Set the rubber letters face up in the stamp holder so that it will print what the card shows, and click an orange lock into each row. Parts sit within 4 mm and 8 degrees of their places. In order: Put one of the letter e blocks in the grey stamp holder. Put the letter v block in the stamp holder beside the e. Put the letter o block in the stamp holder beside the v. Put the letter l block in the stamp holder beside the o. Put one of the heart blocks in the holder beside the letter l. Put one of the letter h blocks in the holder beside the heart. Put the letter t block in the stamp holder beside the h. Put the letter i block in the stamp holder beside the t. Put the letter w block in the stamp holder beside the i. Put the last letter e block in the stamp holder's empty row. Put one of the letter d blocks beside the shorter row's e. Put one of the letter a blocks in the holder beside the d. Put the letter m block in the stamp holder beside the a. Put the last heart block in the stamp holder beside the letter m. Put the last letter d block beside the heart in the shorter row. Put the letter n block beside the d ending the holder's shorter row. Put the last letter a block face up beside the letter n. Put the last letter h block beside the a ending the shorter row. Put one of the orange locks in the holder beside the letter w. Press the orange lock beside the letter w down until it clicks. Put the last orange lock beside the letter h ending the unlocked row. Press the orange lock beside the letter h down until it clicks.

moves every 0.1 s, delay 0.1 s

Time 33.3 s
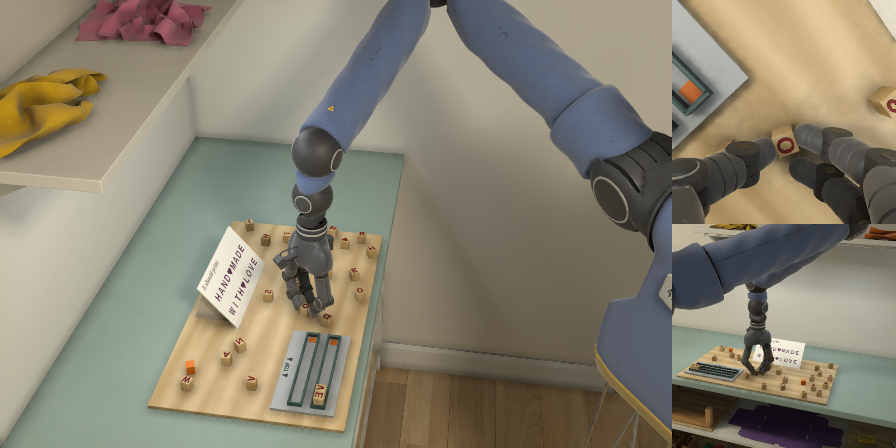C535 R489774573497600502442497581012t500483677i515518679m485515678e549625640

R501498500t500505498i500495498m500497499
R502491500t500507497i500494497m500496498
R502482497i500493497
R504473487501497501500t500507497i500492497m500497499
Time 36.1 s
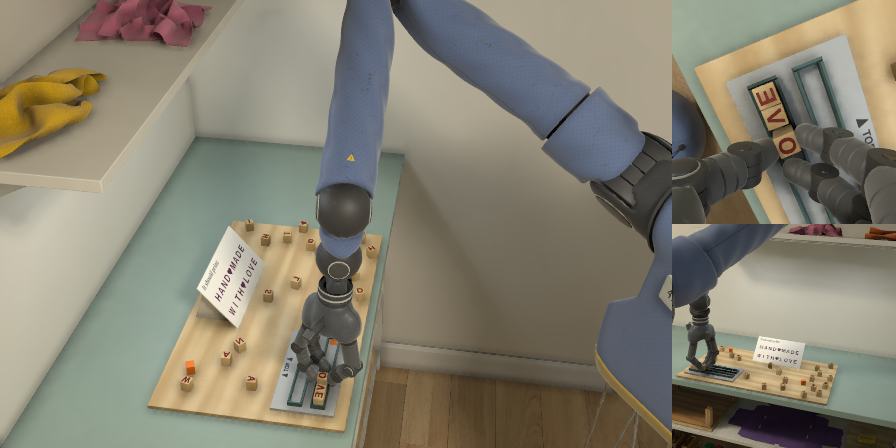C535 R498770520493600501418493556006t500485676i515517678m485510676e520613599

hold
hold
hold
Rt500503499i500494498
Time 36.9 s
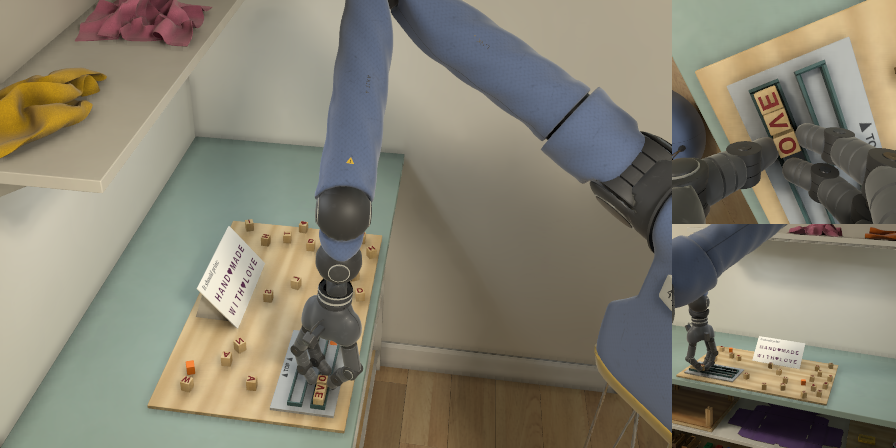C535 R498771520492600501418493556009t500483676i515519678m485511676e520613599

Rt500499500
R501496499t500498500i500499500m500503501
R501490499t500498500m500504501
R501483500t500495500i500501500m500507502
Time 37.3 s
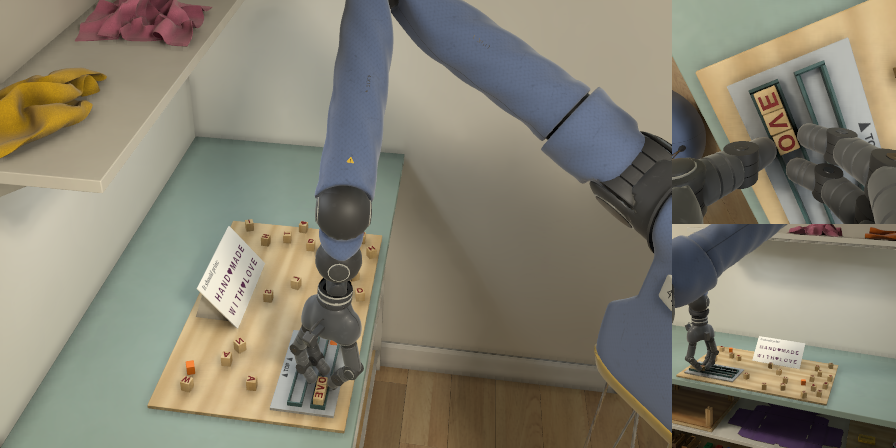C535 R498769520492600501418493556014t500481676i515520678m485514676e520612599

R501478501500501500500m500507502
R500480506500506500500
R498489514501515500500
R495496525501525500500e509509522
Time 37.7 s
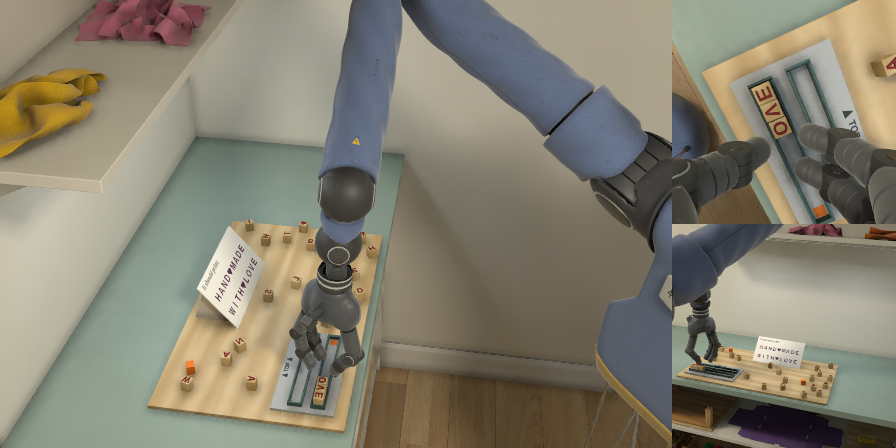C535 R497762523492600502424493565021t500477676i515521678m485521678e525609604

R492499538501537499500m500501500
R490499546500545499500
R489498549500548499500
R490498550501549499500
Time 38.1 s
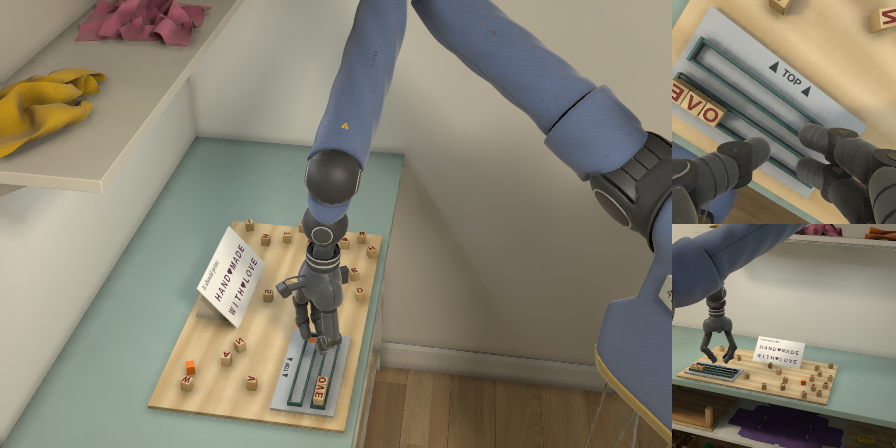C535 R493762542497600505477495597022t500477676i515521678m485522678e533616620

R490498551501549500500e523526539
R489498551501549500500e525531542
R489499551500550500500e526533540
R489498549500547500500
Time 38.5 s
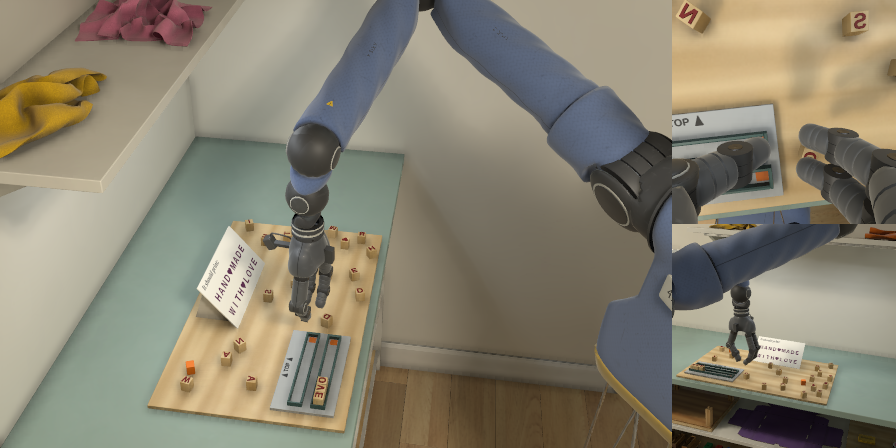C535 R488762564502600504549495587022t500477676i515521678m485522678e545628638

R491498544500542500500
R493498538500537500500e519503514
R493499538501537500500e515472499
R491496542501540501500e516465496
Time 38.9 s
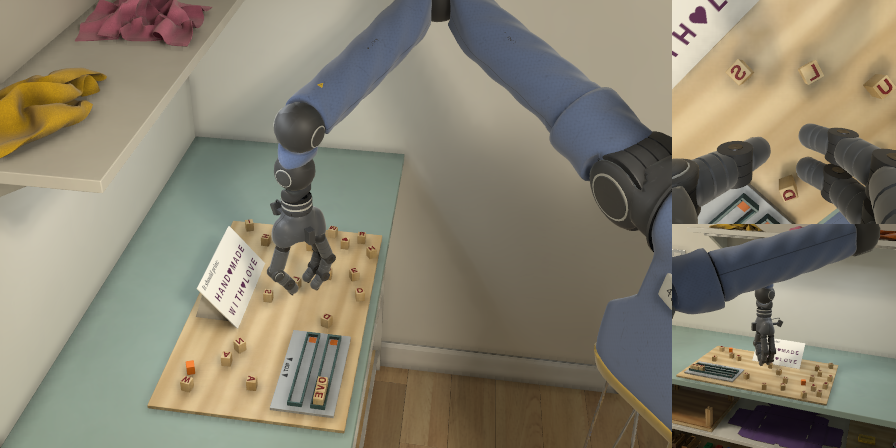C535 R484763582504600501590495544022t500477676i515521678m485522678e554630645

R492499540500539501500e517487506
R494505533499531501500e513508512
R497511522500520501500
R499511510500509501500
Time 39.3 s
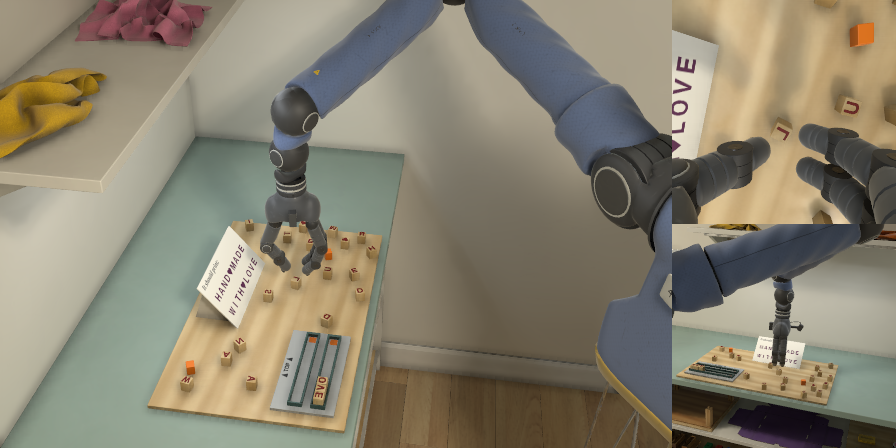C535 R481765596504600498600496499022t500477676i515521678m485522678e560628649

R500507502
R501501499501500500500
hold
hold
